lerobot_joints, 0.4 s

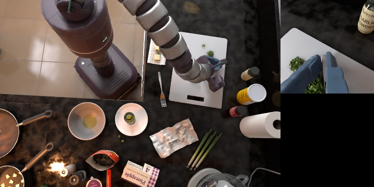R joints -46 27 24 12 52 18 62, 653 394 30, 13 71 -70, 99 -17 1, 12. Torso joints 358. Camera 647 -172 1141, -14 13 -98, 67 74 0
{"j1.pos": -46.5, "j2.pos": 27.0, "j3.pos": 24.3, "j4.pos": 12.3, "j5.pos": 51.9, "j6.pos": 17.5, "j7.pos": 62.0, "grip.pos": 10, "t1.pos": 357.5}

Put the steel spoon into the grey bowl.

{"j1.pos": -46.4, "j2.pos": 26.9, "j3.pos": 24.3, "j4.pos": 12.4, "j5.pos": 51.5, "j6.pos": 17.5, "j7.pos": 62.0, "grip.pos": 0, "t1.pos": 357.5}
